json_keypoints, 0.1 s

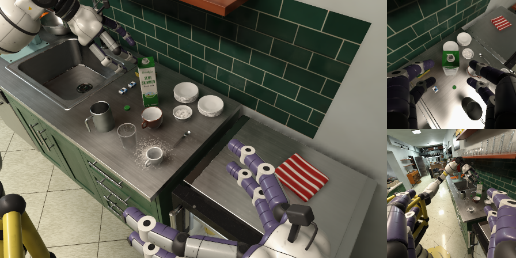R 487 17 469, -31 93 -17, 95 30 -12, 202, tips 29 -117 235, 29 116 235, -29 116 235, -29 -116 235. L 558 779 266, 62 -15 -77, -23 -97 1, 99, tips 29 63 235, 29 -62 235, -29 -62 235, -29 62 235. Camera 372 -210 910, 30 60 -74, 90 -43 2
{"right": {"points": [525.0, -95.2, 489.3, 382.3, -15.9, 483.1, 592.2, 49.8, 455.4], "thumb": [29.5, -116.6, 234.7], "index": [29.5, 116.4, 234.7], "middle": [-29.5, 116.4, 234.7], "ring": [-29.5, -116.4, 234.7]}, "left": {"points": [484.0, 797.0, 358.3, 544.3, 720.8, 266.0, 571.7, 836.8, 265.1], "thumb": [29.5, 62.7, 234.6], "index": [29.5, -62.1, 234.8], "middle": [-29.5, -62.1, 234.8], "ring": [-29.5, 62.1, 234.8]}}

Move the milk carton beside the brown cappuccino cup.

{"right": {"points": [524.7, -95.3, 489.3, 382.0, -16.1, 483.1, 591.8, 49.8, 455.5]}, "left": {"points": [498.8, 793.0, 338.7, 560.7, 717.7, 246.6, 587.3, 834.1, 246.8], "thumb": [29.5, 62.4, 234.2], "index": [29.5, -62.6, 234.9], "middle": [-29.5, -62.6, 234.9], "ring": [-29.5, 62.6, 234.9]}}
